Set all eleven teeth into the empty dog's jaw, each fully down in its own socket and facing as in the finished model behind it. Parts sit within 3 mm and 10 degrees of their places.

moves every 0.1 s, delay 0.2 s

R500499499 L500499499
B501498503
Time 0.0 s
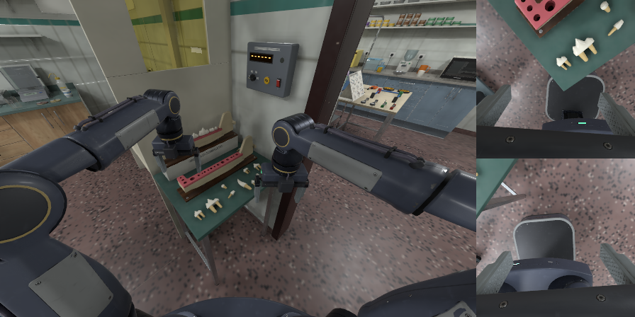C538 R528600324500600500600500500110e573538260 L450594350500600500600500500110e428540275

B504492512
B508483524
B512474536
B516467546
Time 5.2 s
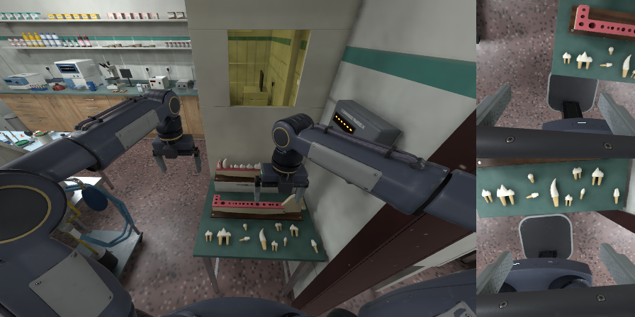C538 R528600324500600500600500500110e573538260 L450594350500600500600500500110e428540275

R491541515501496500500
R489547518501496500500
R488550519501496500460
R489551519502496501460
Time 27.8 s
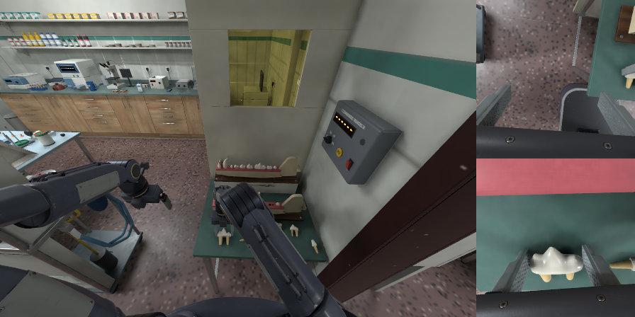C538 R482696344501595469600500504065e501585309 L417634341501598517600500500110e420540261

R511468508509500500500
R518472510515500500500e503467478
R521478512518500500500
R522484512519501500500
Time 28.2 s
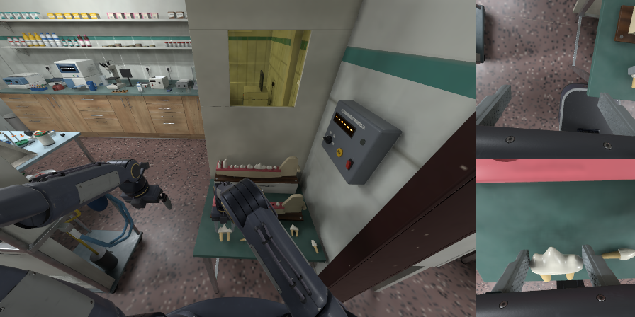C538 R485686347501597477600500504065e503575304 L417634341501598517600499500110e420540261

R523487512520501500500
R524488511520500500500
R524487511519500500500
R523487511519500500500
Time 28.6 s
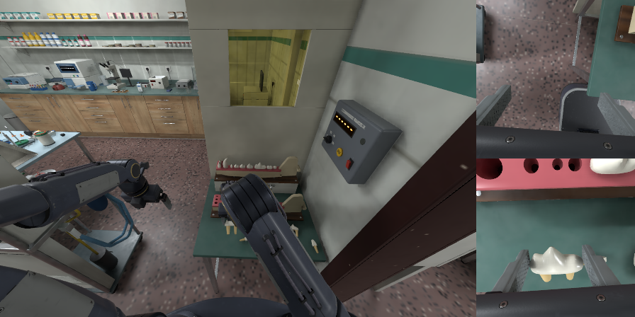C538 R493680352500600504600500503065e505564295 L417634341501598517600499500110e420540261

R523487511519501500500
R523486511519501500500
R524485511520501500500
R523485511520500500500
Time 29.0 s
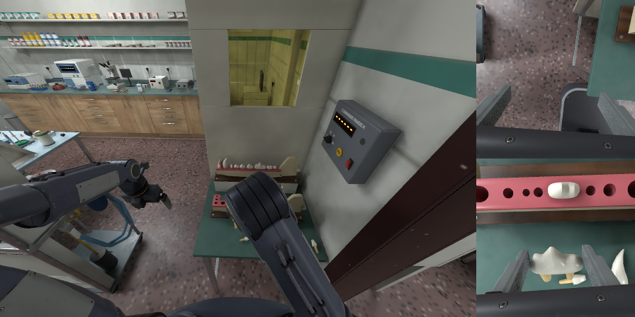C538 R503675357500595531600499502065e508557290 L417634341501598517600499500110e420540261

R523486510520500500500
R523485510519501500500
R524485510519501500500
R523484511519501501500
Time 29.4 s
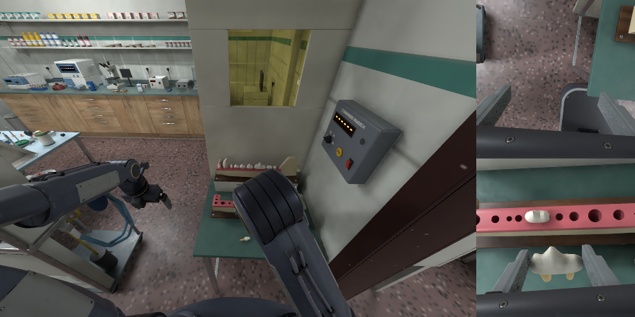C538 R512669362500583556600499501065e512554288 L417634341501598517600499500110e420540261

R524484510520500501500
R523484510520500500500
R523485512520501500500
R521488514518501500500
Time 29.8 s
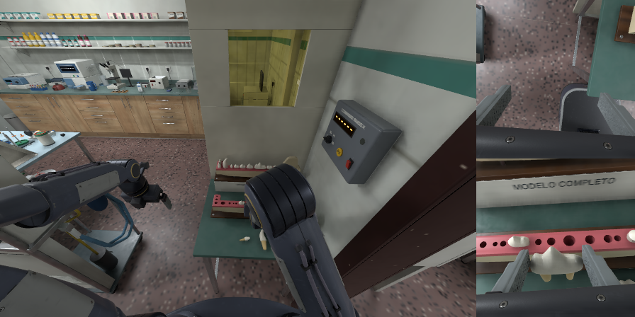C538 R521663366500565576600500501065e517553291 L417634341501598517600499500110e420540261

R516495518513500500500
R509502521508500500500
R505504515
R502501505
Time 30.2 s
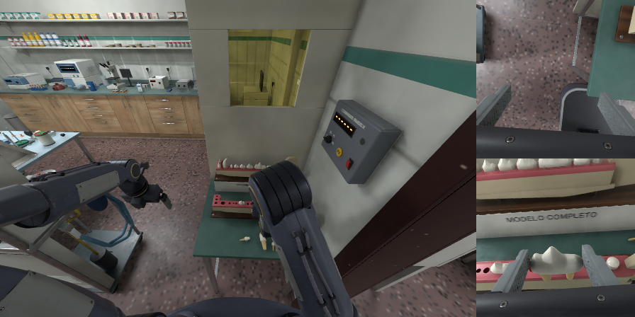C538 R528660373500547588600500500065e518559299 L417634341501598517600500500110e420540261

hold
hold
R500507500500500501500
R499515500
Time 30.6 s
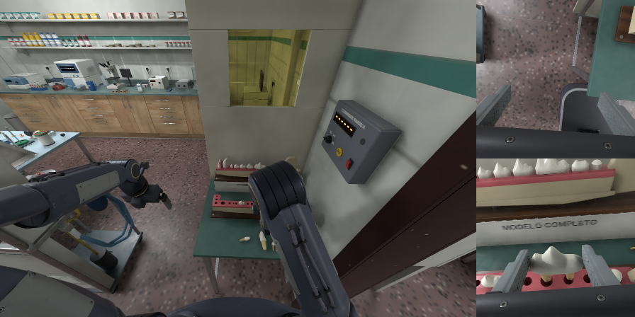C538 R529660376500545589600500500065e518560301 L417634341501598517600500500110e420540261

R499520500
R500520499
R501518498
R501514499500500501514
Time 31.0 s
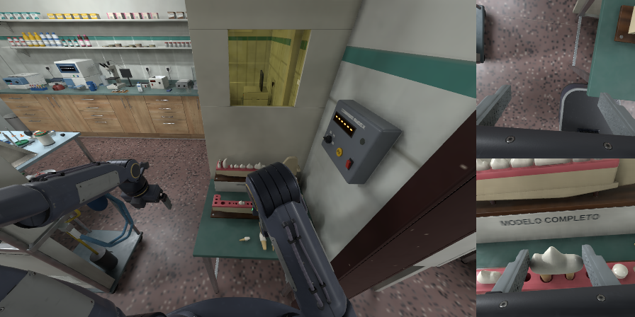C538 R528667376500546589600500500065e516566305 L417634341501598517600500500110e420540261

R501507499500499501508
hold
R500500499500500500500
hold
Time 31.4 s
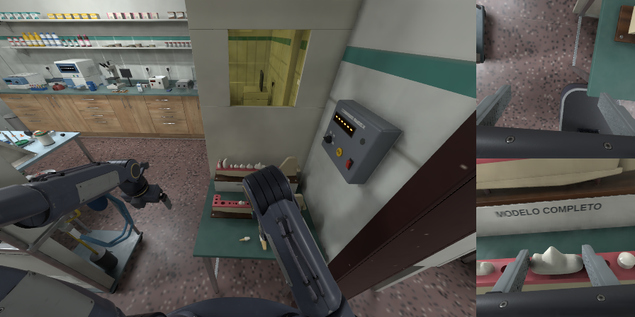C538 R529672376499545589600501500065e515569308 L417634341501598517600500500110e420540261

hold
hold
hold
R501490490
R501479483
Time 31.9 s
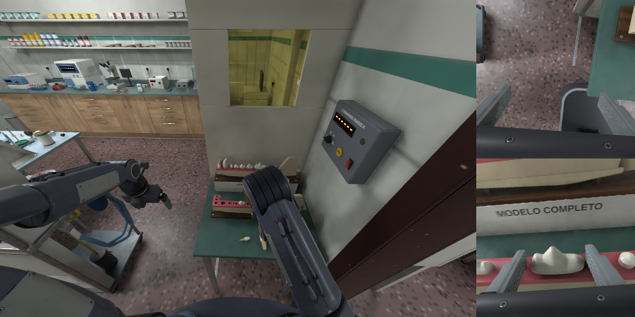C538 R528672376499545589600501500073e515570308 L417634341501598517600500500110e420540261

R502465484499499499500
R502460492498498497470
R504468499495495493500
R506487505492492489500
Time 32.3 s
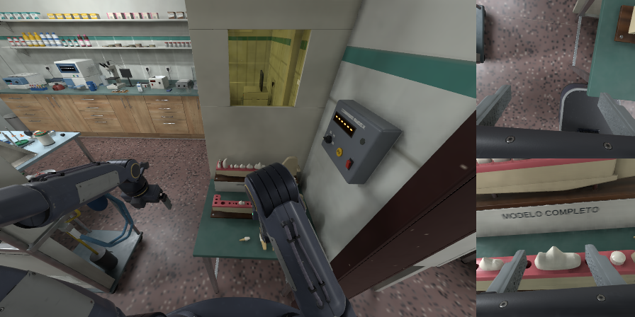C538 R529662371499546589600500501073e519557298 L417634341501598517600499500110e420540261

R507498508491490486500
R507501508491489486500
R507501507490489486500
R507501507490490486500
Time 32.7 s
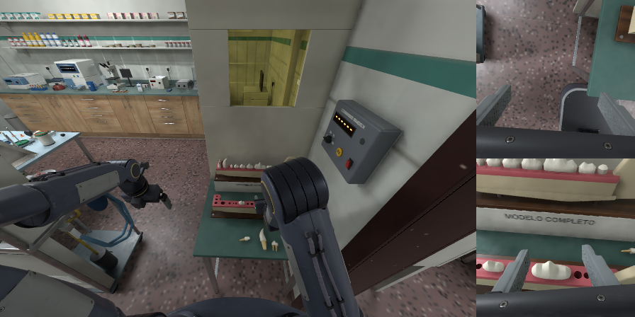C538 R530657373497556583598485513051e524552294 L417634341501598517600500500110e420540261

R507501507490490486500
R507502507490489486500
R508501507490489486500
R508501507491490487500
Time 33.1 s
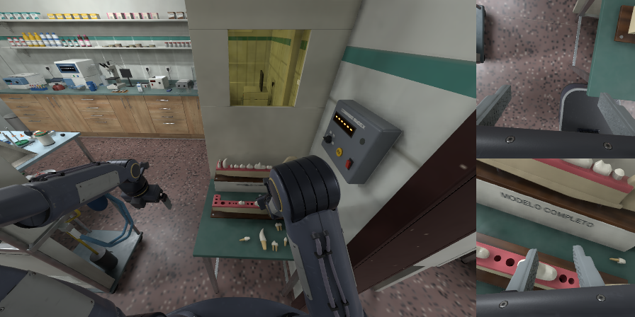C538 R533657377498568574590469531043e528550294 L417634341501598517600500500110e420540261

R508501507491490487500
R507501506491490487500
R508501506490490486500
R508501506490490486500
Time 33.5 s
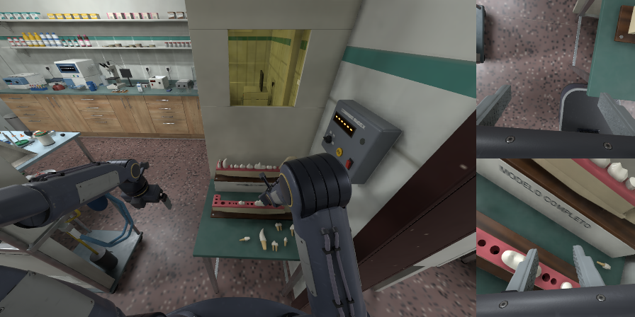C538 R536658380501577564577458549043e532550296 L417634341501598517600500500110e420540261

R508501507490489486500
R508500507491489487500
R509500507491490487500
R508500506491490486500
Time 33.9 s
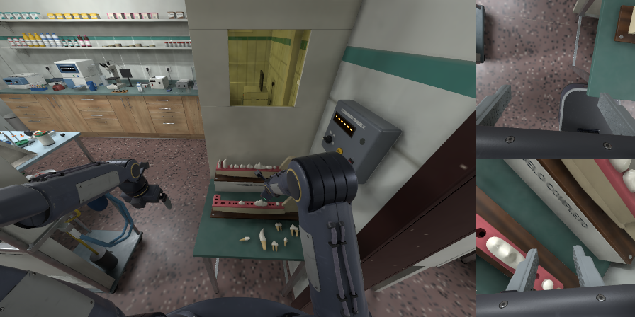C538 R539659383509584553559453565043e537552299 L417634341501598517600500500110e420540261

R508500507491490486500
R509500507490490486500
R509500507490490487500
R509500507491489487500
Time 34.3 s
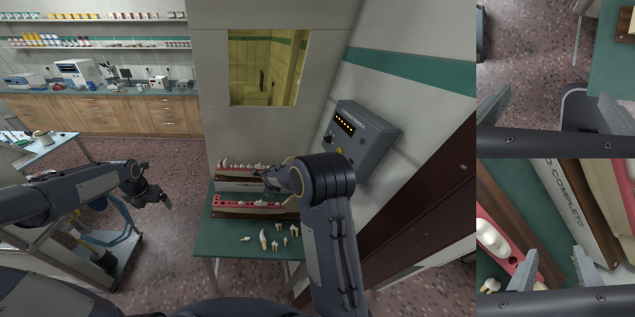C538 R542659386519588544539452579043e538555304 L417634341500598517600500500110e420540261

R509500507491489486500
R509500507491490486500
R508499507491490486500
R509499507490490486500
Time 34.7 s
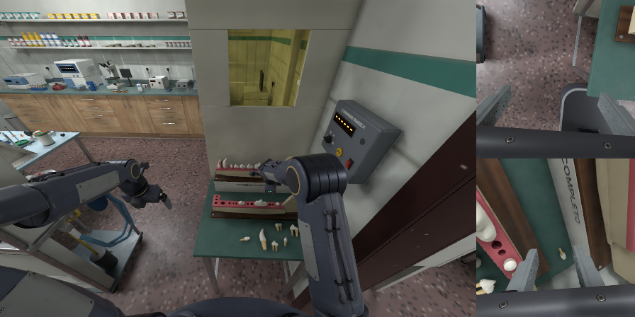C538 R546660389530589535517459589043e537560308 L417634341500598517600500500110e420540261

R509499508490489486500
R509499508491490487500
R509498508491490487500
R509498507491490486500
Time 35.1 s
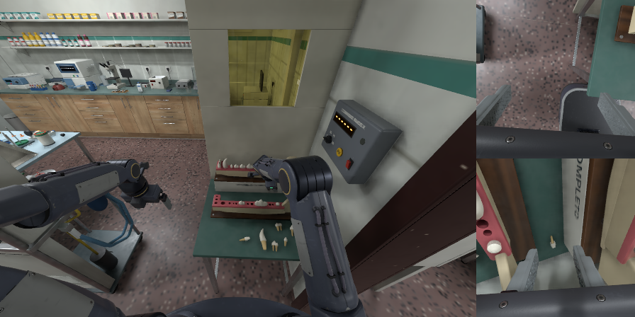C538 R549659393543586528496471595043e535565313 L417634341500598517600500500110e420540260

R510499507491489486500
R512500508491489486500
R520505508491490487500
R530511506492491488500
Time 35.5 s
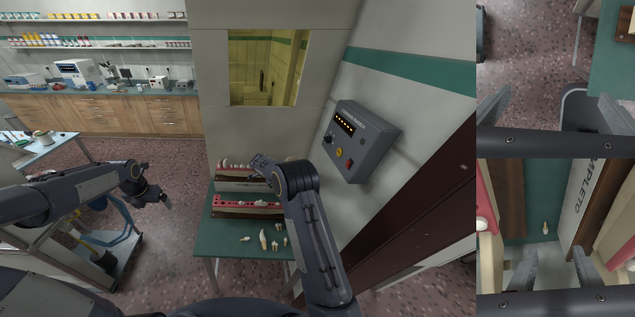C538 R553659396555580525477486596043e532571317 L417634341500598517600500500110e420540260

R538518503495494492500
R542521501497496495500
R542522499
R542524498
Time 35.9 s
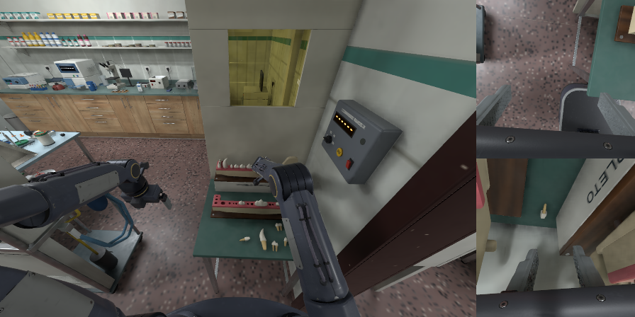C538 R565665399563574523466499594043e535577321 L417634341501598517600500500110e420540260

R538527498
R534531497
R523532498
R509527499
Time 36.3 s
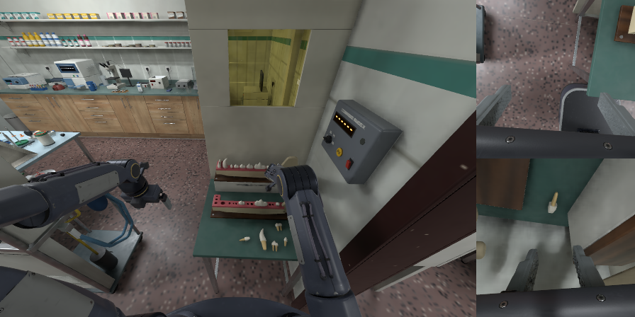C538 R581675399564573523465501594043e541584325 L417634341501598517600500500110e420540260

R501516499 L500499499
hold
hold
hold
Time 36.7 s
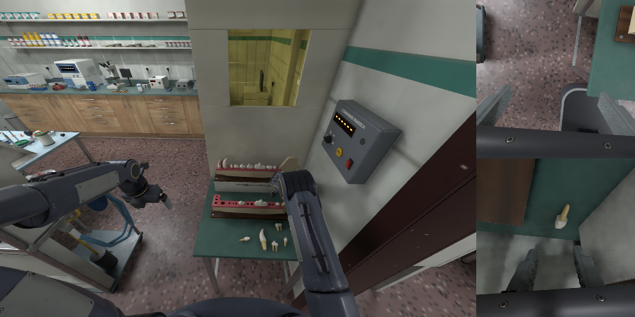C538 R586685398564573523465501594043e542589327 L417634340500598517600500500110e420540260

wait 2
R500506499
R499514499
R498518499
R498517500
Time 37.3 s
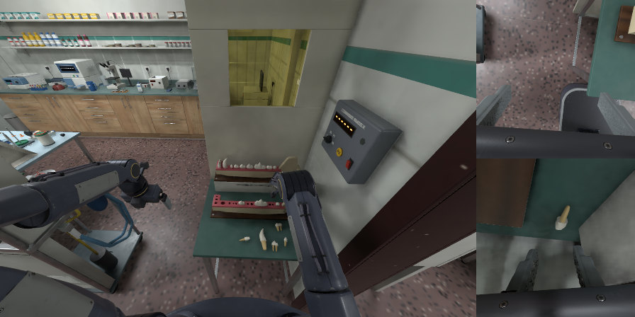C538 R585687399564573524465500594043e541591328 L417634341500598517600500500110e420540260

R499515499
R500513499
hold
R501502499
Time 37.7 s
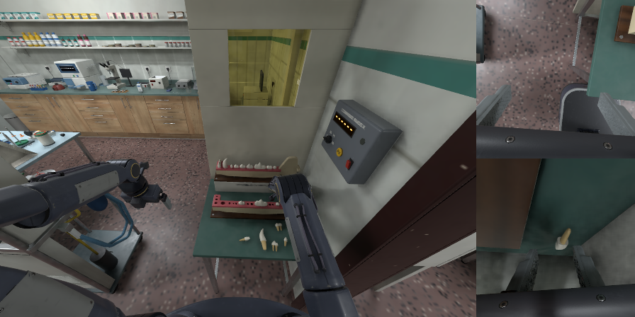C538 R585694399564573523465501594043e540596329 L417634341500598517600500500110e420540260

hold
R500500499500501500467
hold
hold
R501499499
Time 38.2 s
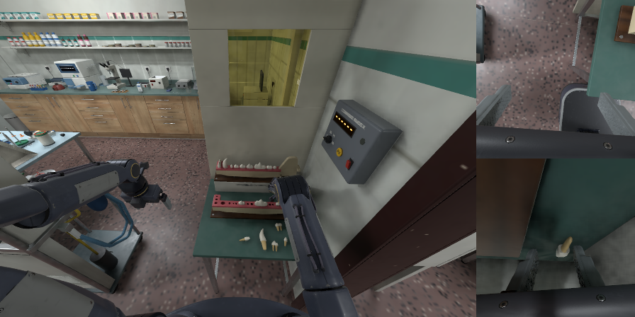C538 R584695399564573523466501594043e540597330 L417634341500598517600500500110e420540260

hold
hold
hold
hold
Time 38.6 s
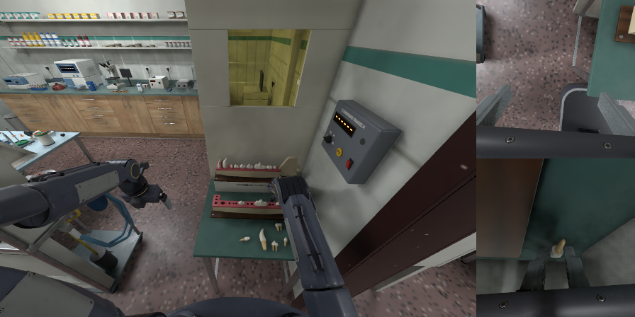C538 R585695399564573523466501594014e541597330 L417634341500598517600500500110e420540260

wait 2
R500488499501499500500
R500475499
R500465499
R498461498
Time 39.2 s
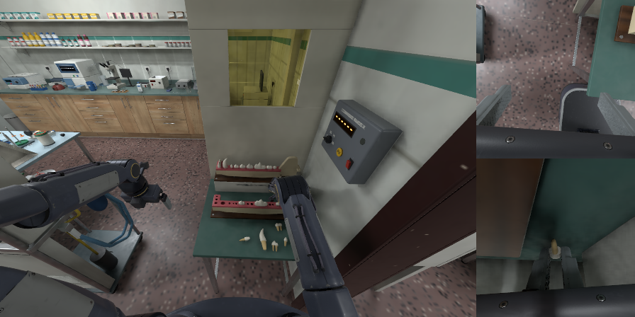C538 R585692398564573524465500594013e540593328 L417634340500598517600500500110e420540260

R490458499
R478458500
R466460500
R457463500
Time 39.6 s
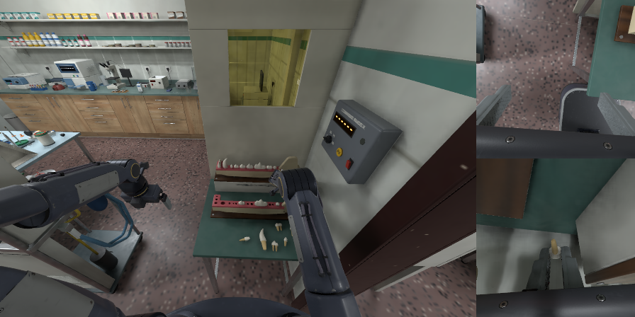C538 R582676399564573524465500594013e540581324 L417634341500598517600500500110e420540260

R453465498500502500500
R453468495500504500500
R452474487500509500500
R456483479500514500500
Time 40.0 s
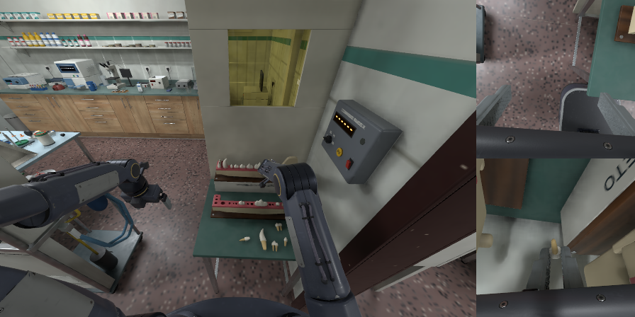C538 R564661398564573523466500594013e533575319 L417634341500598517600500500110e420540260

R462493474500518500500
R470501471500520500500
R475506470500521500500
R476506470500521500500
